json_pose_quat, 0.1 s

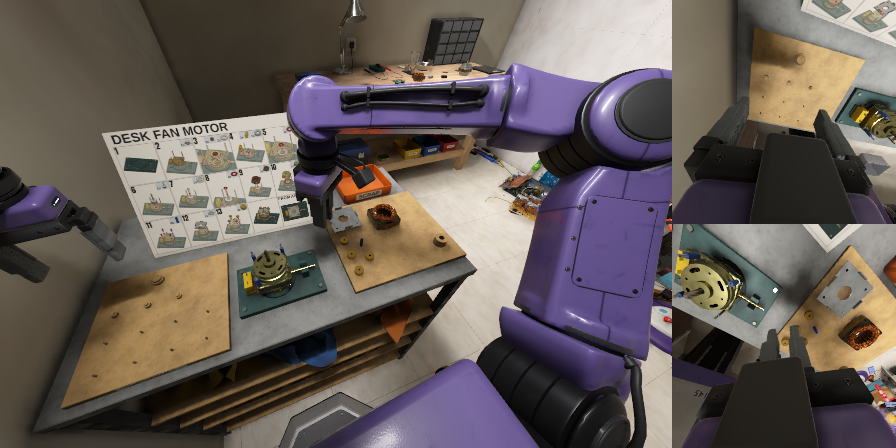R 446 -138 149, 0 -1 -100, 68 -73 0, 18. L 478 269 178, 0 0 -100, 0 -100 0, 94. Base. Head -23 46. Camera 124 -31 477, 64 -27 -72, -39 -92 0
{"right": {"position": [0.446, -0.138, 0.149], "rotation": [0.003, 0.931, 0.365, -0.003], "gripper": 0.018}, "left": {"position": [0.478, 0.269, 0.178], "rotation": [0.000, -1.000, 0.000, 0.000], "gripper": 0.094}, "base": [0.000, 0.000, 0.000], "head": [-0.401, 0.801]}

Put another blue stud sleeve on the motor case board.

{"right": {"position": [0.452, -0.061, 0.148], "rotation": [0.000, 0.931, 0.365, -0.001]}}
